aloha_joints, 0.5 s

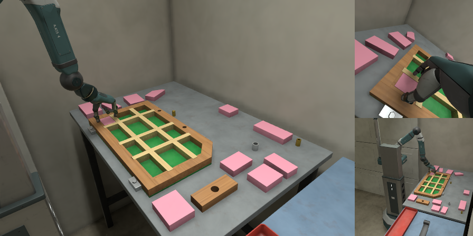R joints 78 43 131 -30 16, 180 -435 49, 16 3 -99, 0 -100 -3, 40, tips 15 9 125, 15 85 125, 6 44 73. Torso joints 745. Base. Camera -747 -164 524, 72 -50 -48, -59 -81 -5
[1.353, 0.745, 2.284, -0.525, 0.272, 0.42, 0.015, 0.009, 0.125, 0.015, 0.085, 0.125, 0.006, 0.044, 0.073, 0.745, 0.000, 0.000, 0.000]

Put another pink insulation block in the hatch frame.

[1.164, 0.732, 2.269, -0.578, 0.517, 0.64, 0.015, -0.006, 0.125, 0.015, 0.099, 0.125, 0.006, 0.044, 0.074, 0.745, 0.000, 0.000, 0.000]
